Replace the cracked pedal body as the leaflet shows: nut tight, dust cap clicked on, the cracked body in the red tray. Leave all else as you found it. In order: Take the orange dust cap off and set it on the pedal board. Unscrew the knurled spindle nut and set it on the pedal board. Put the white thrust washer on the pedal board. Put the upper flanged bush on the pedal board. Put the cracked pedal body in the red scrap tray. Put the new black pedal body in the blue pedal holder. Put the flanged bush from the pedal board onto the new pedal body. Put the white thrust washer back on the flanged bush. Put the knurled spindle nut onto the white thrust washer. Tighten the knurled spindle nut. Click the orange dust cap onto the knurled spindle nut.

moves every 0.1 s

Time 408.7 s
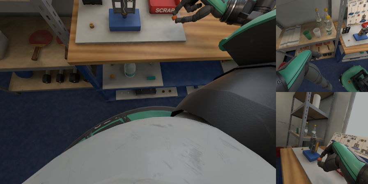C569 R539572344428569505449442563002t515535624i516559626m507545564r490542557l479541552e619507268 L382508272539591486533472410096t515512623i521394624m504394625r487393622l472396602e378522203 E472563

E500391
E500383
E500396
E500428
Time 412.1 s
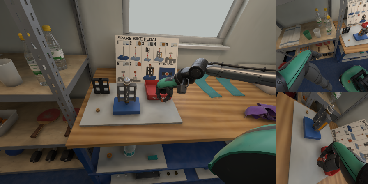C538 R536590355512599508417505556002t515535624i516559626m507545564r490542557l479541552e614526285 L383517263540591486533472410096t515512623i521394624m504394625r487393622l472396602e378531193 E472532

R506509497494482497500
R505509497495482499500
R505508497495483501500
R504507497495483502500
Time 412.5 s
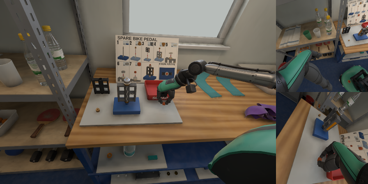C538 R538594354513599503405512529002t515535624i516559626m507545564r490542557l479541552e613529288 L383517262540591486533472410096t515512623i521394624m504394625r487393622l472396602e378531193 E472532

R503507497496482503500
R501506497497482505500
R500505497497482506500
R499505497498483507500
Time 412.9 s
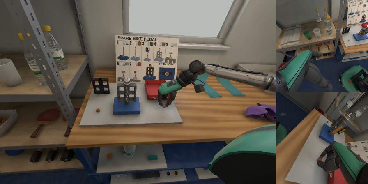C538 R539596352508600501401508507002t515535624i516559626m507545564r490542557l479541552e611532290 L383517262540591486533472410096t515512623i521394624m504394625r487393622l472396602e378531193 E472532

R499504498499487506500
R500503499499491505500
hold
hold
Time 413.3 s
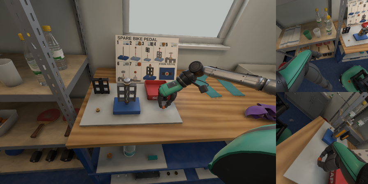C538 R538598352499600500401499490002t515535624i516559626m507545564r490542557l479541552e611535292 L383517262540591486533472410096t515512623i521394624m504394625r487393622l472396602e378531193 E472532

hold
R500500500
R500502500
R500503500
R500504500
